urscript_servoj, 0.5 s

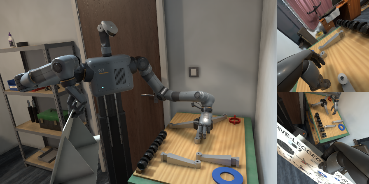R joints 53 81 -33 118 102 -99 -27, 482 -291 1234, -11 -49 -87, 18 85 -50, 0, tips 17 40 123, 24 53 124, 6 53 124, -14 43 56. L joints 0 29 17 94 60 -81 -54, 481 426 917, -2 -3 -100, -74 67 0, 48, tips 16 -14 123, 26 -79 125, 6 -79 125, -13 -40 67. Torso joints 804. Base. Camera 1372 -295 1545, -90 33 -28, 37 92 -10
servoj([0.9293, 1.4116, -0.5725, 2.0520, 1.7804, -1.7204, -0.4793]) # right
rq_move(255) # right
set_thumb([0.017, 0.040, 0.123]) # right
set_index([0.024, 0.053, 0.124]) # right
set_middle([0.006, 0.053, 0.124]) # right
set_ring([-0.014, 0.043, 0.056]) # right
servoj([-0.0061, 0.5094, 0.2936, 1.6481, 1.0394, -1.4136, -0.9344]) # left
rq_move(127) # left
set_thumb([0.016, -0.014, 0.123]) # left
set_index([0.026, -0.079, 0.125]) # left
set_middle([0.006, -0.079, 0.125]) # left
set_ring([-0.013, -0.040, 0.067]) # left
set_torso([0.804])
set_base([0.000, 0.000, 0.0000])

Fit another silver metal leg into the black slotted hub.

servoj([0.9310, 1.4123, -0.5720, 2.0540, 1.7817, -1.7237, -0.4766]) # right
set_thumb([0.026, 0.080, 0.100]) # right
set_index([0.022, 0.026, 0.109]) # right
set_middle([0.006, 0.039, 0.117]) # right
servoj([0.4388, 0.5380, 0.1060, 1.1262, 1.0227, -1.3086, -1.0488]) # left
rq_move(126) # left
set_ring([-0.013, -0.040, 0.066]) # left
set_base([0.000, 0.000, 0.0002])
